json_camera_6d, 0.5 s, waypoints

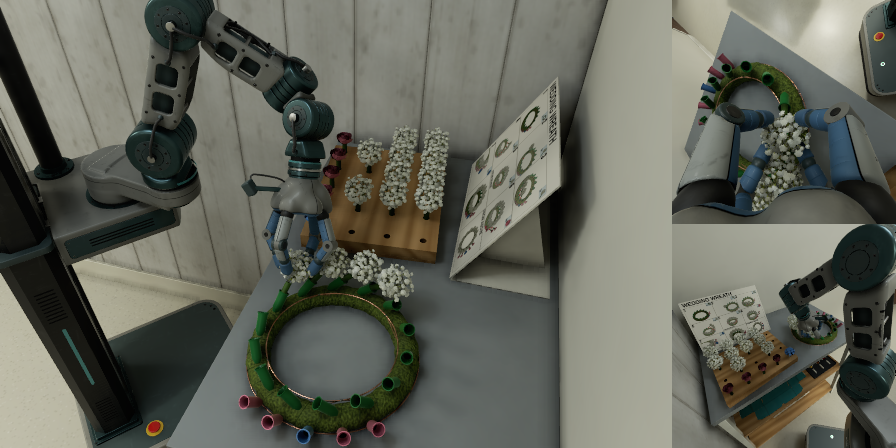R -72 72 997, -9 98 16, 46 -10 88, 45, tips 0 -31 157, 32 0 157, 0 33 157, -34 0 157. Base. Camera 796, -2 -76 -65
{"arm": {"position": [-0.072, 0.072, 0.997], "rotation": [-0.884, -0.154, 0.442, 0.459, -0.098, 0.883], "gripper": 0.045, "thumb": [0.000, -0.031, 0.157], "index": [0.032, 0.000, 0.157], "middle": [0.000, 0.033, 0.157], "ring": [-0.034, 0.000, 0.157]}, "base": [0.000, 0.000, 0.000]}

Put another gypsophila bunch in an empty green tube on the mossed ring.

{"arm": {"position": [-0.072, 0.069, 0.996], "rotation": [-0.884, -0.154, 0.442, 0.459, -0.098, 0.883], "gripper": 0.050, "thumb": [0.000, -0.034, 0.157], "index": [0.036, 0.000, 0.157], "middle": [0.000, 0.036, 0.157], "ring": [-0.037, 0.000, 0.157]}, "base": [0.000, 0.000, 0.000]}
